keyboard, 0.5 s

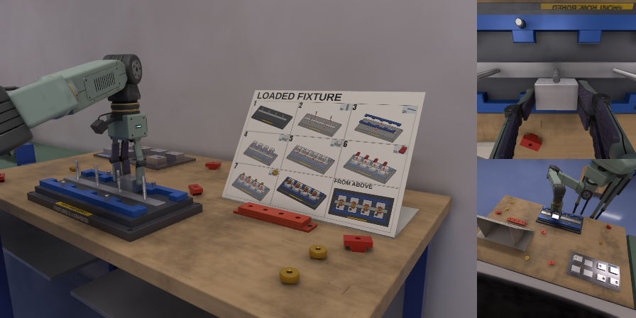R -260 228 864, 0 100 0, -79 0 62, 60. Base. Camera 1164, 0 22 98, 100 2 0

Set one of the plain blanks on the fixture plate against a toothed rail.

> f5 z15
